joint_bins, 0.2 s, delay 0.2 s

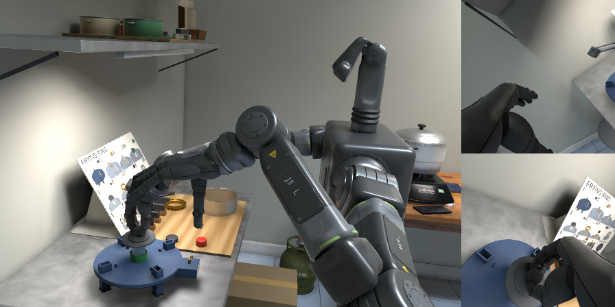R joints 81 -3 -84 69 43 -98 99, 550 60 1007, 1 3 -100, 85 -52 0, 17, tips 15 29 124, 24 62 125, 5 60 125, -11 43 56, -22 42 51. L joints 11 81 28 133 75 -83 39, 372 364 1222, 30 0 -95, -95 0 -30, 96, tips 15 12 123, 21 -106 124, 4 -106 125, -13 -107 122, -28 -104 102. Torso joints 359. Base. Camera 182 963 1510, 13 -95 -28, -99 -16 5

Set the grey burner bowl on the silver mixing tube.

127 127 127 127 127 129 128 6 128 128 128 128 128 128 128 128 128 128 128 128 128 128 128 128 127 129 128 128 127 127 255 128 128 128 128 128 128 128 128 128 128 128 128 128 128 128 128 128 128 128
